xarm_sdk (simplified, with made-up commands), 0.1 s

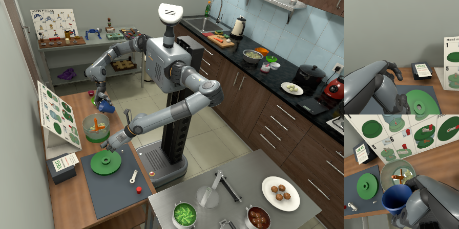R 433 -25 987, -29 85 -44, 55 -23 -80, 53, tips 16 11 123, 27 81 124, 6 79 124, -14 43 56. L 516 303 1026, 18 -45 -88, -93 -36 0, 21, tips 17 -20 107, 26 -72 109, 6 -44 75, -13 -40 66. Base. Camera 697 1022 1892, -45 -60 -66, -86 50 12
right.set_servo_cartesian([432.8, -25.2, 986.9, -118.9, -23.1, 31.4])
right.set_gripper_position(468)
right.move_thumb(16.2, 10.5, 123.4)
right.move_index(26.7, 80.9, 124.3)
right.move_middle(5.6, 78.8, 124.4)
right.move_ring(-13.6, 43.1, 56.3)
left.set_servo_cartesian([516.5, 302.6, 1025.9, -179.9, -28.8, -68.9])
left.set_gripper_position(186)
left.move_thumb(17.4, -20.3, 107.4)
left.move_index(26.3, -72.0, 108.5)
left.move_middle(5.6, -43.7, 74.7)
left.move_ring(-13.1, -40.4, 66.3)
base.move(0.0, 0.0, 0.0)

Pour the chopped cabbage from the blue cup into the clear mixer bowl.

right.set_servo_cartesian([451.4, -72.9, 984.3, -127.9, -28.8, 32.8])
right.set_gripper_position(337)
right.move_thumb(17.6, 28.4, 121.5)
right.move_index(25.7, 72.8, 123.7)
right.move_middle(5.6, 70.3, 122.6)
right.move_ring(-13.5, 43.2, 56.3)
left.set_servo_cartesian([516.3, 301.8, 1026.4, -179.9, -28.8, -68.9])
left.move_thumb(17.2, -20.9, 107.9)
left.move_index(25.8, -72.1, 108.5)
left.move_middle(5.6, -43.7, 74.8)
left.move_ring(-13.4, -40.7, 66.1)
